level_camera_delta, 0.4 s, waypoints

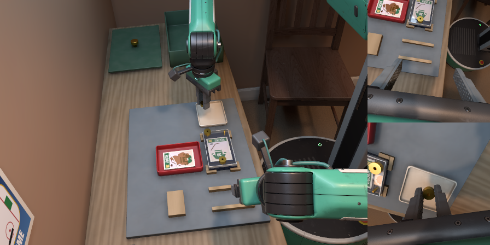R 19 728 818, 0 100 0, -59 0 81, 20. L 121 627 429, -6 79 61, 100 1 9, 90. Camera 1603, -4 70 71, 100 6 0

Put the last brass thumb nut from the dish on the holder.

R513496479500400500481 L500500500500500500500
